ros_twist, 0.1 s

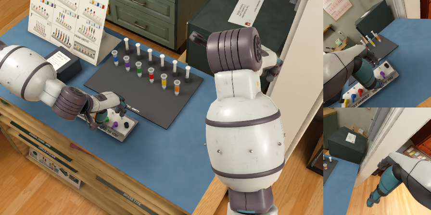R 791 -155 492, 0 0 -100, 100 0 0, 119, tips 21 -14 152, 30 130 154, 6 130 155. L 598 238 90, 4 3 -100, -99 -14 -5, 59, tips 21 -19 153, 34 -98 155, 9 -98 155. Base. Camera 285 -440 1189, 36 44 -82, 76 -65 -2

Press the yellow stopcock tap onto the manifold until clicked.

right_twist: {linear: {x: 0.000, y: 0.000, z: 0.000}, angular: {x: 0.00, y: 0.00, z: 0.00}}
right_gripper: {position: 0.119}
right_thumb: {thumb_x: 0.000, thumb_y: 0.000, thumb_z: 0.000}
right_index: {index_x: 0.000, index_y: 0.000, index_z: 0.000}
right_middle: {middle_x: 0.000, middle_y: 0.000, middle_z: 0.000}
left_twist: {linear: {x: -0.006, y: 0.014, z: 0.034}, angular: {x: 0.13, y: 0.07, z: -0.71}}
left_gripper: {position: 0.078}
left_thumb: {thumb_x: -0.001, thumb_y: 0.035, thumb_z: 0.000}
left_index: {index_x: 0.000, index_y: -0.034, index_z: 0.000}
left_middle: {middle_x: 0.000, middle_y: -0.034, middle_z: 0.000}
cmd_vel: {linear: {x: 0.000, y: 0.000}, angular: {z: 0.00}}
